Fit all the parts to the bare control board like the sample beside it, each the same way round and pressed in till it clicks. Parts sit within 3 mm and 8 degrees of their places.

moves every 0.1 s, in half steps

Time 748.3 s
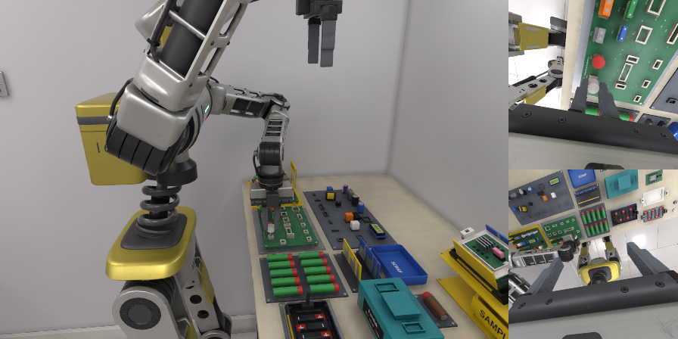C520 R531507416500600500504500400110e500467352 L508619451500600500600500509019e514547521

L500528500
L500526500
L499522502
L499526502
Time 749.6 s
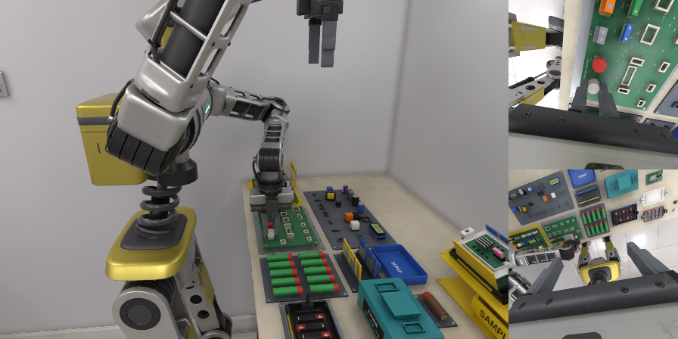C520 R531508416500600500504500400110e500467352 L508622451500600500600500508019e514549521

hold
hold
L499498502500500500510
hold
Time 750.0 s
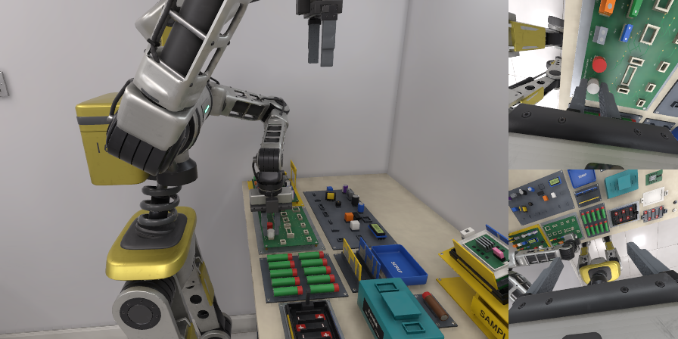C520 R531507416500600500504500400110e500467352 L508622451501600500600499508029e514549521

L499500502
L500498500
L500482500
L504464502
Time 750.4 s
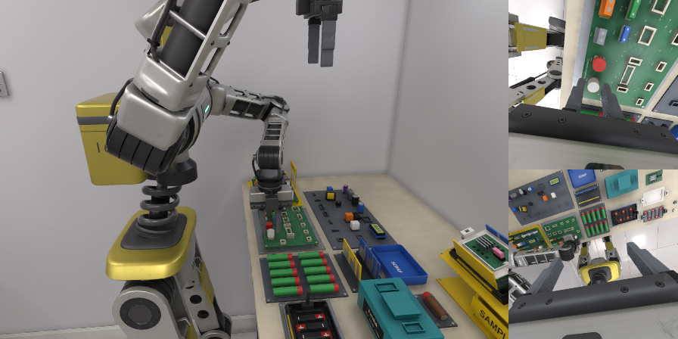C520 R531507416500600500504500400110e500467352 L508621451500600500600500508029e514549521

L523468518
L545484540
L569492560
L585492572e464462547
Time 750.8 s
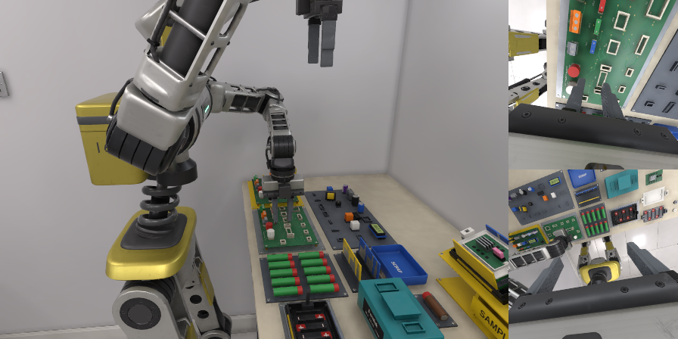C520 R531507416500600500504500400110e500467352 L517616459500600500600500508029e510543528

L591492578e468462538
L590494579e473472529
L590496579e475484524
L593498578
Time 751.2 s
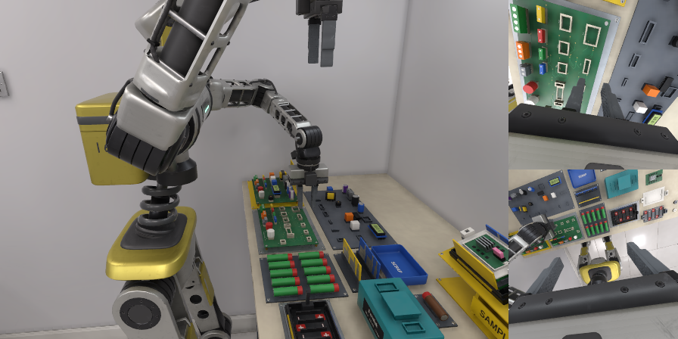C520 R531507416500600500504500400110e500467352 L536615476500600500600500509029e503536536

L592502580
L590506579
L591510578
L589516574
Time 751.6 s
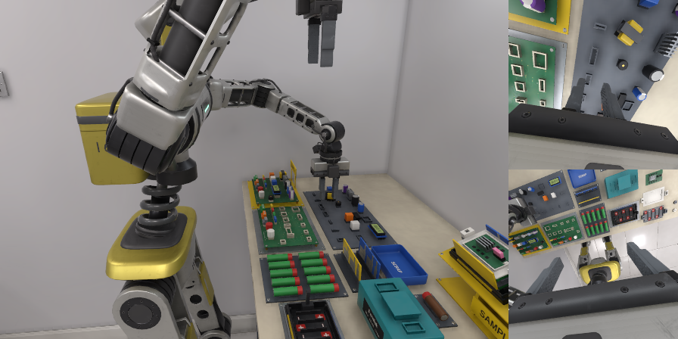C520 R531507416500600500504500400110e500467352 L559616495500600500600500509029e503536536

L572526562
L549536546
L526526524
hold
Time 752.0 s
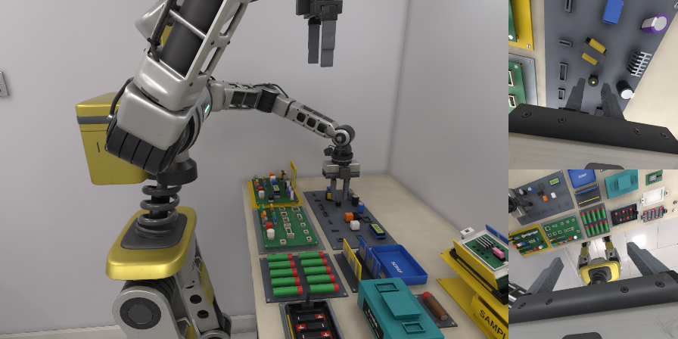C520 R531507416500600500504500400110e500467352 L568621503500600500600500508029e507540532

hold
hold
L499514502
L499526502
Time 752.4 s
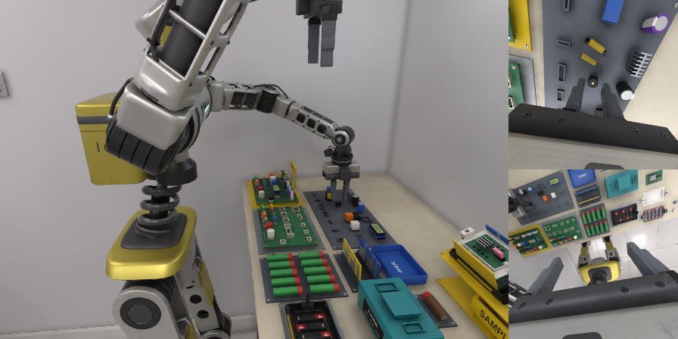C520 R531507416500600500504500400110e500467352 L568623503500600500600500508029e507540531

L497528501
L500518500
L500510500
L500504500502500501471
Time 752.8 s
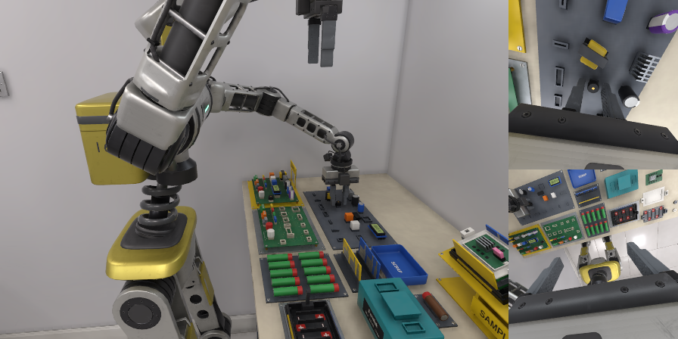C520 R531507416500600500504500400110e500467352 L568626503500600500600500508029e508542531

hold
L500500500500500500500
hold
L499496502
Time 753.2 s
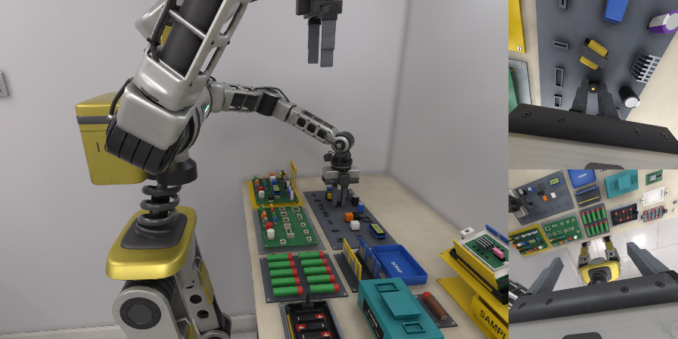C520 R531507416500600500504500400110e500467352 L568627503500600500600500508017e508542530

L500474500
L497454496
L480460477
L460480454
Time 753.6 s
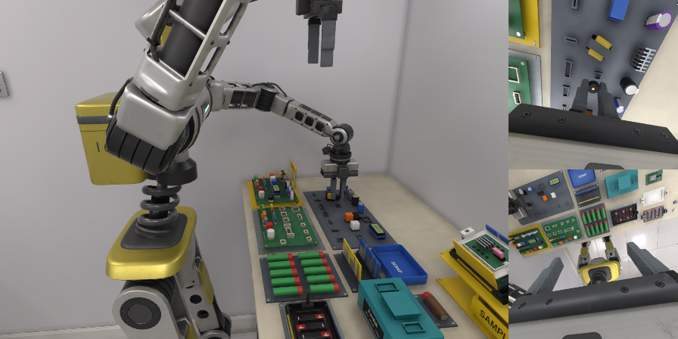C520 R531507416500600500504500400110e500467352 L566620501500600500600500508017e506539533

L441490434e494488508
L428492419e498490504
L422492413e503492499
L421494411e508502493
